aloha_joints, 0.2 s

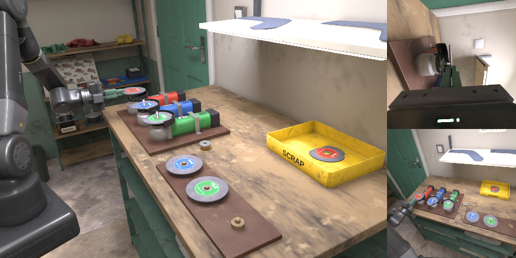R joints -45 36 103 71 -71 52, 546 172 118, 95 -32 -5, 5 -1 100, 2. Torso joints 360. Base. Camera -54 -884 474, 62 67 -42, 71 -70 -7
[-0.781, 0.637, 1.799, 1.236, -1.236, 0.909, 0.02, 0.360, 0.000, 0.000, 0.000]

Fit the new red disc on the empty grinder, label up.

[-0.775, 0.632, 1.795, 1.257, -1.202, 0.891, 0.00, 0.360, 0.000, 0.000, 0.000]
